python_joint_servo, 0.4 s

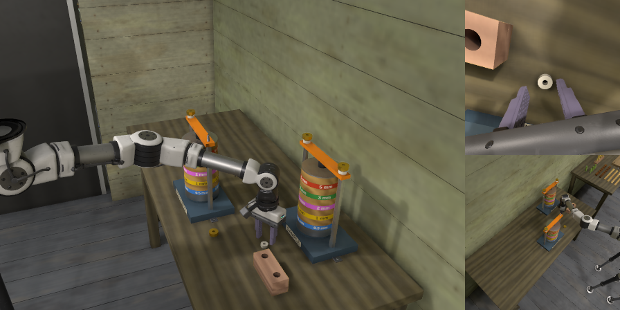R joints -9 83 99 51 90 78 118, 879 -199 798, 0 -1 -100, -33 94 -1, 42. Torso joints 664. Base. Camera 255 -1035 1673, 45 75 -49, 86 -52 0
arm.servo_j([-0.149, 1.442, 1.721, 0.889, 1.567, 1.367, 2.052])
arm.gripper.move(0.042)
torso.move(0.664)
base.move(0.000, 0.000, 0.000)

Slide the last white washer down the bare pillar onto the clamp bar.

arm.servo_j([-0.154, 1.424, 1.729, 0.888, 1.577, 1.347, 2.055])
